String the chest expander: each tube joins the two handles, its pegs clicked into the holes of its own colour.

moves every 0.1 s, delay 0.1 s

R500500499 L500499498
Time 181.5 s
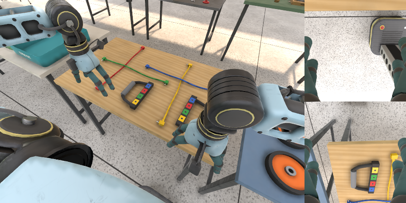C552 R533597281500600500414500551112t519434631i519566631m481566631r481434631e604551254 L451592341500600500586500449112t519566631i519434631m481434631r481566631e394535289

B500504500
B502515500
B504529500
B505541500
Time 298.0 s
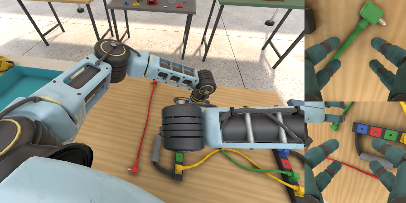C552 R528602298522589541499542409043t518471631i519530631m481529631r481471631e590546263 L548640334500600500513500599040t519528631i519472631m481471631r481529631e475561329

L500489499
L499482499
L498475499500502500500
L497471500500506500500
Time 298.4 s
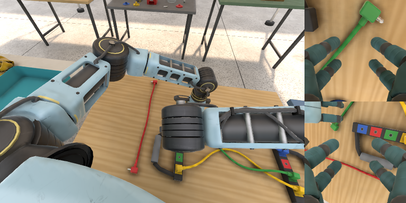C552 R528602298522589541499542409043t518471631i519530631m481529631r481471631e590546263 L548636334500600500513500599040t519528631i519472631m481471631r481529631e475559330

L494471502500514500500
L489474504500522501500
L486476506500528501500
L484478506500531501500
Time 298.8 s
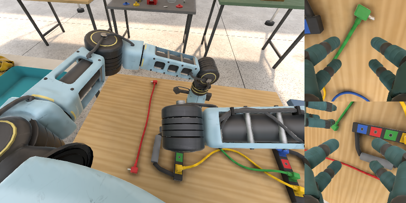C552 R528602298522589541499542409043t518471631i519530631m481529631r481471631e590546263 L546627335500600500529500596040t519528631i519472631m481471631r481529631e472555331

L486481506500528500500
L489486504500522500500
L494491502500514500500
hold
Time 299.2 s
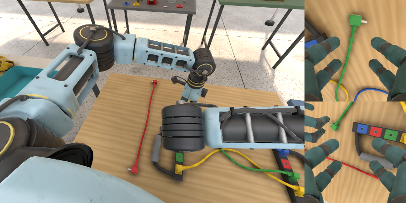C552 R528602298522589541499542409043t518471631i519530631m481529631r481471631e591546263 L542622337500600500556500583040t519528631i519472631m481471631r481529631e467552332

hold
hold
hold
L501510496499503499500
L503521494498505497500
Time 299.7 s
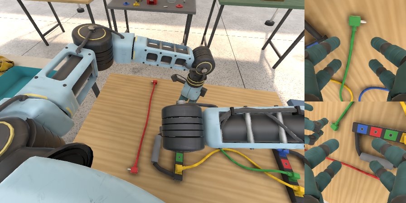C552 R528602298522589541499542409043t518471631i519530631m481529631r481471631e590546263 L541621337500600500559500580040t519528631i519472631m481471631r481529631e466552332

L504535492497507496500
L504542493497506496500
L503539495e505518498
L501531497e505513498
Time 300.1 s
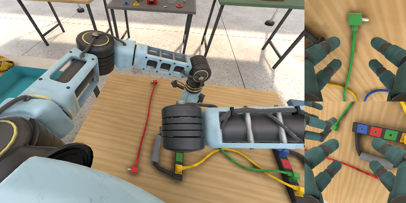C552 R528602298522589541499542409043t518471631i519530631m481529631r481471631e591546263 L542630336503600497564500577040t519528631i519472631m481471631r481529631e467557332

L500518498
hold
L500502499
hold
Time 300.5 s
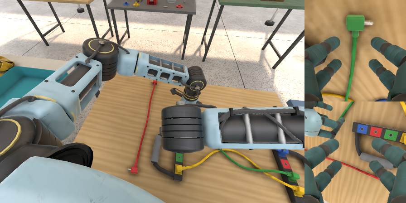C552 R528603298522589541499542409043t518471631i519530631m481529631r481471631e590546263 L543639335504600496565500576040t519528631i519472631m481471631r481529631e468561331

hold
L501504498501500501500t500496500i500505500m500504500r500495500
L502509497502500502500
L502515497503500504500t500496500i500505500m500504500r500495500
L502518497503500504500t500496500i500505500m500504500r500495500
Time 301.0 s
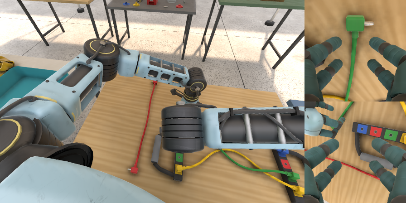C552 R528603298522589541499542409043t518471631i519530631m481529631r481471631e591546263 L543640335504600497565500576034t519526631i519475631m481474631r481526631e469561331

L501516498503500503500t500496500i500505500m500504500r500495500
L499512499t500496500i500505500m500504500r500495500
L497507501t500496500i500505500m500504500r500495500
L496503502t500496500i500505500m500504500r500495500
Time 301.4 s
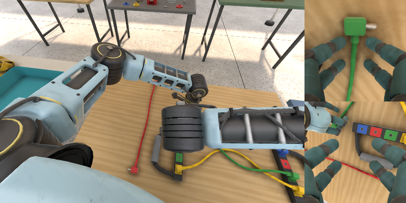C552 R528603298522589541499542409043t518471631i519530631m481529631r481471631e590546263 L543646335500600500565500576023t519520631i519481631m481479631r481520631e472563330

L496501503t500496500i500505500m500504500r500495500
L496501503t500496500i500505500m500504500r500495500
L496501502t500496500i500505500m500504500r500495500
Lt500496500i500505500m500504500r500495500
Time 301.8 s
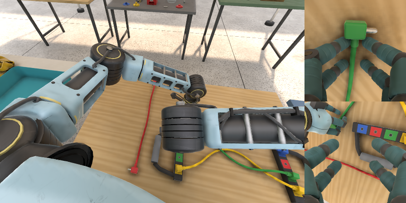C552 R528603298522589541499542409043t518471631i519530631m481529631r481471631e591546263 L542647336500600500565500576014t519516631i519486631m481483631r481515631e471564330

Lt500496500i500505500m500504500r500495500
Lt500501500i500499500m500504500r500495500
Li500499500m500504500r500495500
Lm500504500r500494500
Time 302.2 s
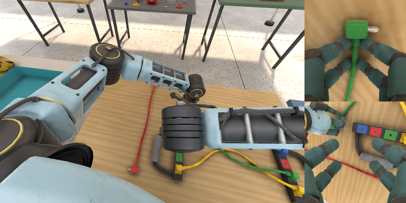C552 R528603298522589541499542409043t518471631i519530631m481529631r481471631e591546264 L542647336500600500565500576008t519514631i519489631m481487631r481509631e471564331

L499501500m500505500
L499500500m500506500r500493499
L499497499t500493497i500512495m500513494r500486493
L499492499t500477488i500535478m500536476r500464474
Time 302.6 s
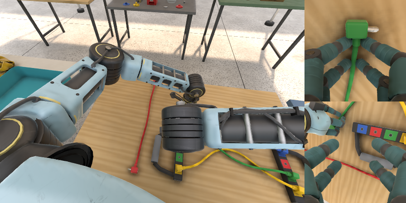C552 R528603298522589541499542409043t518471631i519530631m481529631r481471631e591546264 L542646336501600500565499576011t519515631i519488631m481487632r481508633e470563331

L500484499498499502500t500466476i500547456m500549453r500451449
L501477497496498504500t500467477
L502473495490495509500t500470481i500541464m500546460r500454457
L504471493483491513500t500473484i500538469m500543466r500457463
